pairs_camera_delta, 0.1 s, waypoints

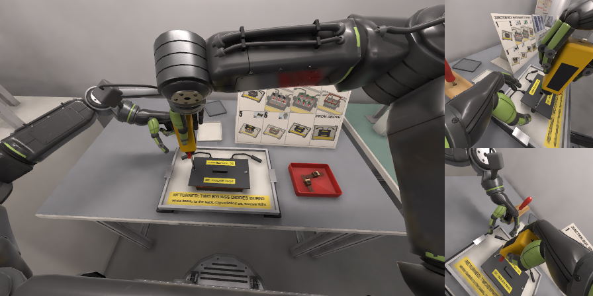R -92 -38 403, -1 66 75, -28 -72 63, 34, tips 24 23 124, 20 73 126, 3 71 125, -12 63 121, -28 67 109. L -146 -19 502, 50 84 20, -71 53 -46, 66, tips 15 -6 125, 24 -87 126, 7 -87 125, -10 -40 66, -21 -39 60. Base. Head 4 48. Camera 481, 0 -66 -75

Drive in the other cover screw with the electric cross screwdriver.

R: position x=+0 y=+6 z=+7 rotation rx=-0.5 ry=+2.8 rz=+2.4 grip=-15 thumb thumb_x=-2 thumb_y=+32 thumb_z=-11 index index_x=+0 index_y=-23 index_z=-7 middle middle_x=+1 middle_y=-10 middle_z=-2 ring ring_x=+0 ring_y=+0 ring_z=+0 little little_x=+0 little_y=+0 little_z=+0 | L: position x=-1 y=+0 z=+1 rotation rx=-0.1 ry=+0.0 rz=+0.0 thumb thumb_x=+0 thumb_y=-1 thumb_z=+0 index index_x=+0 index_y=+0 index_z=+0 middle middle_x=+0 middle_y=+0 middle_z=+0 ring ring_x=+0 ring_y=+0 ring_z=-1 little little_x=+0 little_y=+0 little_z=+0 | base forward=+0 left=+0 turn_left=+0.0 | head pan=+0.2 tilt=+0.0
